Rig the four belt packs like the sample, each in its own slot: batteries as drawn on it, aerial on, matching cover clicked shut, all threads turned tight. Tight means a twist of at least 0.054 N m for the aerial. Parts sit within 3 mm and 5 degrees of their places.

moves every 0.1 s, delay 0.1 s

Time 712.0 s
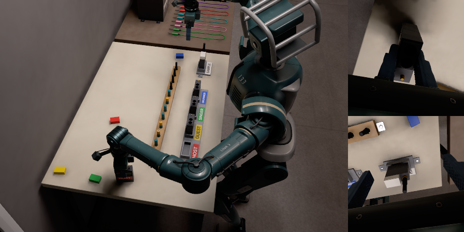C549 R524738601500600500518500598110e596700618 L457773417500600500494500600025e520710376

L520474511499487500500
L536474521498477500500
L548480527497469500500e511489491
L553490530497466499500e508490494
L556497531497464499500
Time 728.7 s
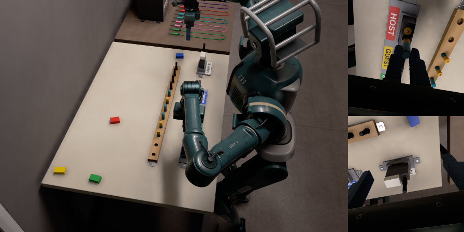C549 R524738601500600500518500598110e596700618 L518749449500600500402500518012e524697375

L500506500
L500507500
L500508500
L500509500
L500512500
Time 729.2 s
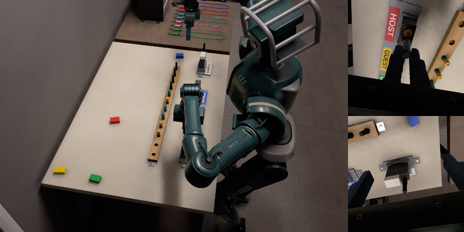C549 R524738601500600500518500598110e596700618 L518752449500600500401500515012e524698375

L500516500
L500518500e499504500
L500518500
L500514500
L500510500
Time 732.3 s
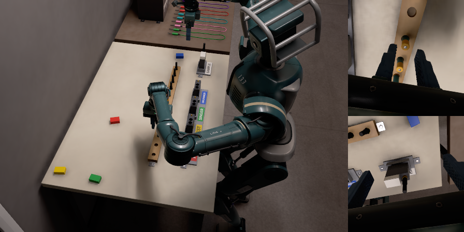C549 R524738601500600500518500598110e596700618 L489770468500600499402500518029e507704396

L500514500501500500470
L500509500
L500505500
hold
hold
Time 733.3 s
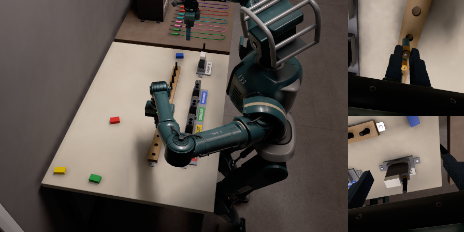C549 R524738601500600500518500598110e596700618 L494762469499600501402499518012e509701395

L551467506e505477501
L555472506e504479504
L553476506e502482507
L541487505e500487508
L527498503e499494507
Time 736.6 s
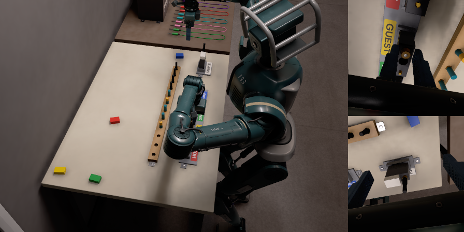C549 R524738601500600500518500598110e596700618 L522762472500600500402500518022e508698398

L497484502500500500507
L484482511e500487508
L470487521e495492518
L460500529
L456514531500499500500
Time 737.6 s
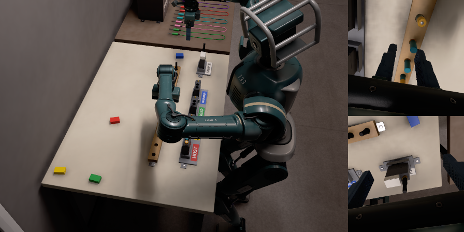C549 R524738601500600500518500598110e596700618 L496765491501600500402501518029e502701416

L496502502
hold
hold
hold
L500507500
L500514501
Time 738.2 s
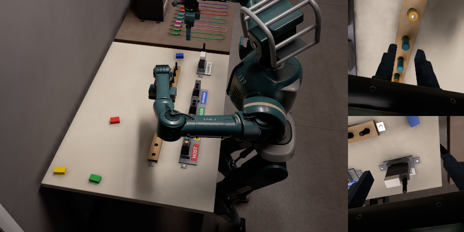C549 R524738601500600500518500598110e596700618 L493767492500600500402500518029e501702418

L501517501
L500515501500500500470
L500510500
hold
L500501500
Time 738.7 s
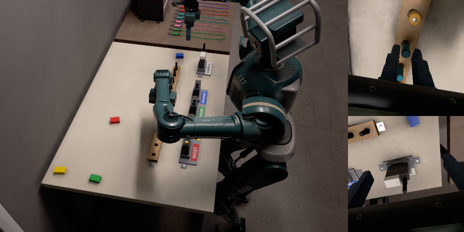C549 R524738601500600500518500598110e596700618 L493773492500600500402500518013e501705419

hold
hold
L500491500
L502480499
L512467494e505478490
L525460486
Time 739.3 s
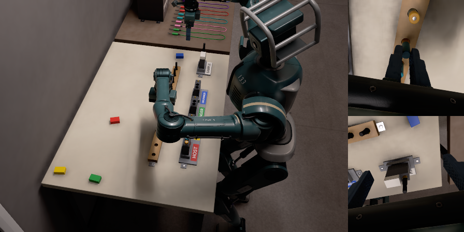C549 R524738601500600500518500598110e596700618 L494768492500600500402500518012e501701417

L537460480
L545466475
L549472473
L548477474
L537487480
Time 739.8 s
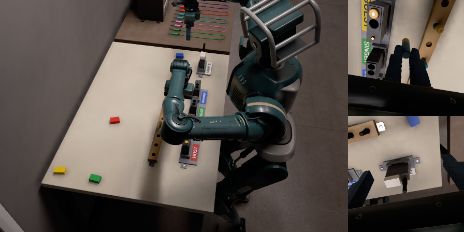C549 R524738601500600500518500598110e596700618 L514750481499600501402499518012e507691405

L523498487
L511502494
hold
hold
hold
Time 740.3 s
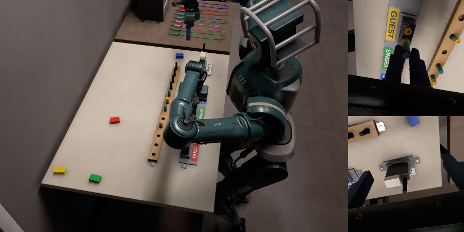C549 R524738601500600500518500598110e596700618 L523748476500600500402500518012e508690402

hold
L500502500
L500504500
L500506500
L500507500
L500508500
L500510500e499501501
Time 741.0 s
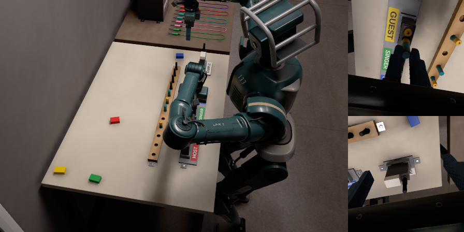C549 R524738601500600500518500598110e596700618 L523751476500600500402500518012e508692403

L500513500
L500516500
L500518500
L500518500
L500514500
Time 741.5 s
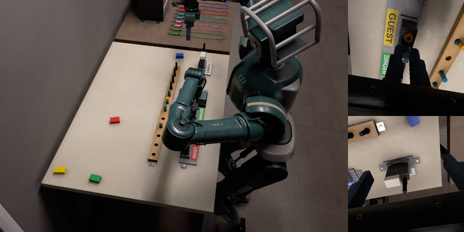C549 R524738601500600500518500598110e596700618 L523759476500600500402500518012e506695403

L500509500
L500504500
hold
L500501500
hold
R500501498500500500460 L500501500500500500510
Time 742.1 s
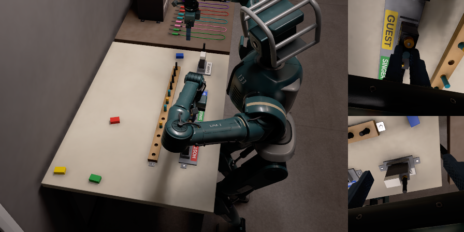C549 R524738601500600500518500598110e596700618 L523762476500600500402500518012e506696403

R498503490500504500460
R494506479500509500460 L500499500
R489510463500517499460 L499490499
R485513450500524500460 L497481495500502500500
R483516442500527500460 L489476478500508500500
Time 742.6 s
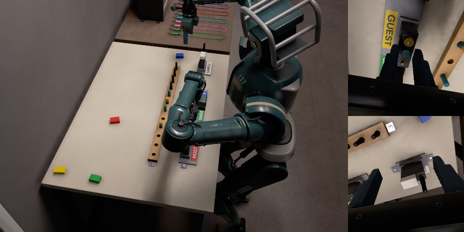C549 R520742587500600500540500592071e589695617 L522758475500600500402500519022e507695402

R482517439500528500460 L481476459500514500500
R482517438500528500468 L476481446500519500500
R481516438500528500500 L474486441499521500500e538510444
R482517439500529500500 L473489441499521500500
R481517439500529501500 L473489441499521500500
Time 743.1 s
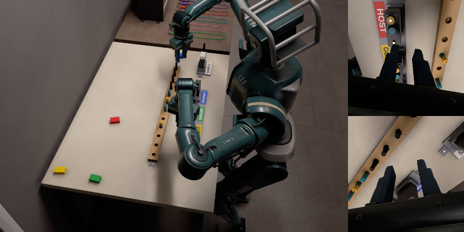C549 R511751556501600501579499561030e565684606 L510749450500600501413500549022e523699375

R481516439500528501500e452486461 L473489441499522500500
R481516439500528501500e454488455 L473489441499522500500
R481517439500529501500e456492451 L473489441499521501500
R480517440500529501500e459498449 L473489440499521501500
R481516440499528501500e464500447 L473489442499521501500
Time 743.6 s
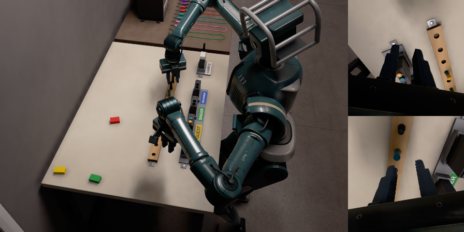C549 R502759527500600501598499520030e545680587 L498744422500600501434499575022e538705363

R482515443499526501500e470503448 L474490445499520500500
R485512455500521501500e479504459 L480492457499516500500
R489508470500514501500e487504472 L486495471499511500500
R494504486499507501500e494502486 L493497487499506501500
R498501495499503500500 L497498496
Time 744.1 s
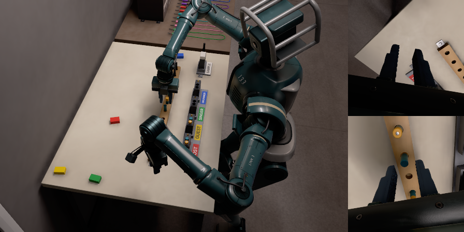C549 R495765504500600500599500483030e530681563 L488740400500600501458500591022e546707358

hold
hold
hold
R500507502
R499515504
R500518503
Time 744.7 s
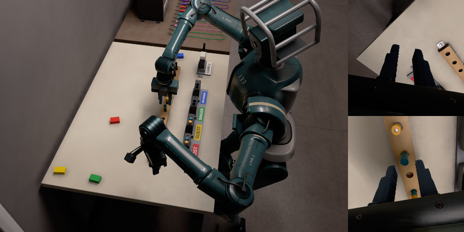C549 R495768505500600500598500483030e530683563 L488740400500600500458500591022e546707358

R499515502500500500470
R500509500
R500504500
hold
hold
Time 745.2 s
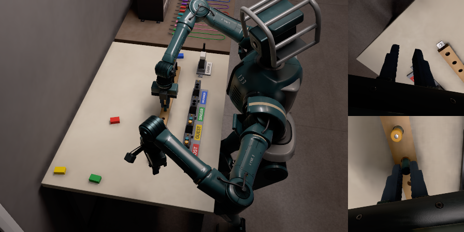C549 R494772505500600500598500483012e529685563 L488740400500600500458500591022e546707358

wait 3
R500492500
R502481500
R512467499
R526460499
R540460498
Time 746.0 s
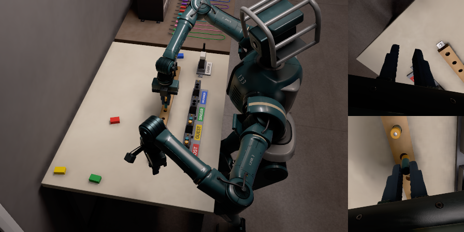C549 R496765505500600500598500483012e531681565 L488740400500600500458500591022e546707358

R549466497e524469509
R553471497
R551476497
R540487498 L500500500
R526498499
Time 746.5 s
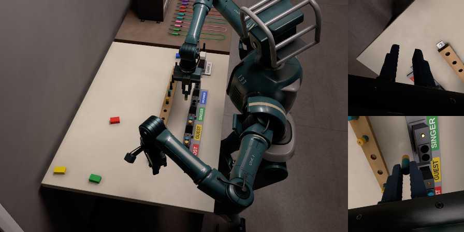C549 R523747503500600500599500483012e544665571 L488740400500600500458500591022e546707358

R512502499
hold
R500500500
hold
hold
R500502500
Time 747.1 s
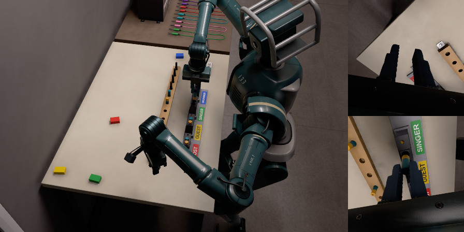C549 R527747503500600500598500483012e545665571 L488740400500600500458500591022e546707358

R500503500
R500505500501499500500
R500507500
R500509500
R500510500
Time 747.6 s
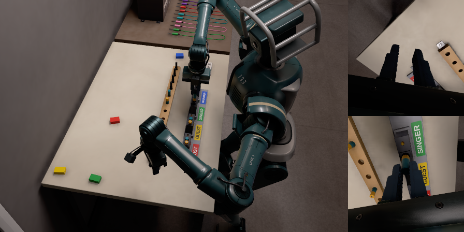C549 R527750503500600500599500484012e543666570 L488740400500600500458500591022e546707358

R500512500
R500515500
R501518500
R501519500e495503494
R500514500
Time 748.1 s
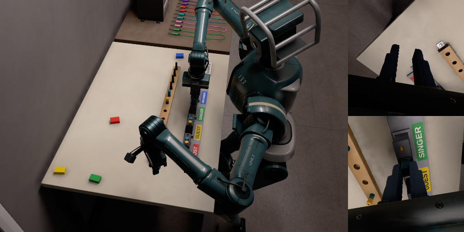C549 R527759503500600500599500484012e540668568 L488740400500600500458500591022e546707358

R499509500
R500504500
hold
hold
hold
R500500500500500500510
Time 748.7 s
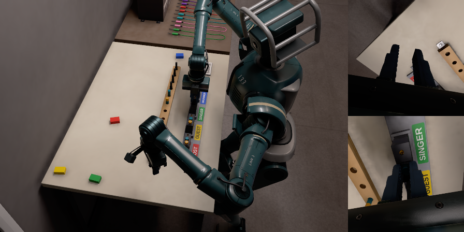C549 R527761503500600500599500484012e540669567 L488740400500600500458500591022e546708358

hold
hold
hold
R499494500
R498485499
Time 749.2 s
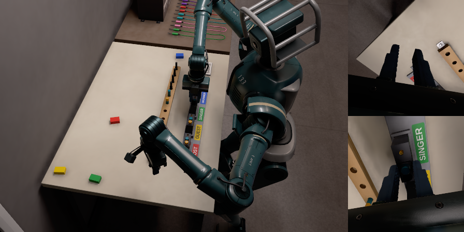C549 R527760503500600500599500484022e540668567 L488740400500600500458500591022e546708358

R486483491500501500507
R466490479
R451500470500500500500
R445508466
R445513466
